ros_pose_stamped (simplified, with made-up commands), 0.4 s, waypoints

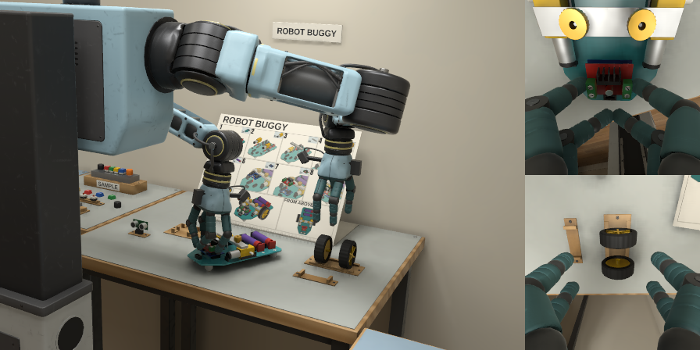R 450 -335 129, -1 0 -100, 100 -1 -1, 80, tips 19 -48 131, 19 48 131, -19 48 131, -19 -48 131. L 302 -100 52, -14 9 -99, -46 -89 -2, 42, tips 18 26 130, 19 -33 131, -19 -6 125, -19 7 126. Base. Camera -739 -737 534, 87 42 -25, 45 -89 4
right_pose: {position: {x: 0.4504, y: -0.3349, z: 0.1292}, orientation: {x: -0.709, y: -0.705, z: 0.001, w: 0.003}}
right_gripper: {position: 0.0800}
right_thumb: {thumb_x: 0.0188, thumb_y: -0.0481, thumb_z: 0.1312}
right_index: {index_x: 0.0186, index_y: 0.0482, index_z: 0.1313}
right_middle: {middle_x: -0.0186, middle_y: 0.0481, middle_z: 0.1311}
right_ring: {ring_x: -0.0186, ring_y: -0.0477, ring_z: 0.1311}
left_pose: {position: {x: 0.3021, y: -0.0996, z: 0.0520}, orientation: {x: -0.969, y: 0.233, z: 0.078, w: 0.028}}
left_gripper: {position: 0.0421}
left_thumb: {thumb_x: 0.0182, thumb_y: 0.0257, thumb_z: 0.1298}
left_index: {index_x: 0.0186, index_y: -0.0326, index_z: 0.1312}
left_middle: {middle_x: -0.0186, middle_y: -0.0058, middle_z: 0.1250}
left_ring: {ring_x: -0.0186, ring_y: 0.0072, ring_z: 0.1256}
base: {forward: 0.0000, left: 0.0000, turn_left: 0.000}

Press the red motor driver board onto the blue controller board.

right_pose: {position: {x: 0.4499, y: -0.3348, z: 0.1297}, orientation: {x: -0.710, y: -0.705, z: 0.001, w: 0.003}}
right_gripper: {position: 0.0804}
right_thumb: {thumb_x: 0.0189, thumb_y: -0.0488, thumb_z: 0.1314}
right_index: {index_x: 0.0186, index_y: 0.0478, index_z: 0.1314}
right_middle: {middle_x: -0.0186, middle_y: 0.0484, middle_z: 0.1310}
right_ring: {ring_x: -0.0186, ring_y: -0.0472, ring_z: 0.1312}
left_pose: {position: {x: 0.3019, y: -0.0990, z: 0.0521}, orientation: {x: -0.968, y: 0.234, z: 0.082, w: 0.028}}
left_gripper: {position: 0.0661}
left_thumb: {thumb_x: 0.0182, thumb_y: 0.0387, thumb_z: 0.1310}
left_index: {index_x: 0.0186, index_y: -0.0415, index_z: 0.1312}
left_middle: {middle_x: -0.0186, middle_y: -0.0328, middle_z: 0.1308}
left_ring: {ring_x: -0.0186, ring_y: 0.0333, ring_z: 0.1309}
base: {forward: 0.0001, left: 0.0000, turn_left: 0.000}
